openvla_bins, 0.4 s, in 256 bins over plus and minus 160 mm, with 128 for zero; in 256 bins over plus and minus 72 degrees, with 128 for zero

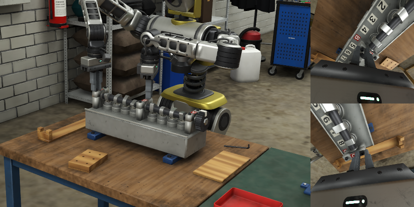R -224 -62 1928, -4 95 32, -69 21 -69, 15. L -23 -33 1863, -4 95 31, -16 30 -94, 14. Base. Camera 738, 4 -95 -31

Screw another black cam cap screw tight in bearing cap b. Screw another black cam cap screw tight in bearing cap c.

128 128 128 131 49 102 34 128 128 128 131 48 102 34 128 128 128
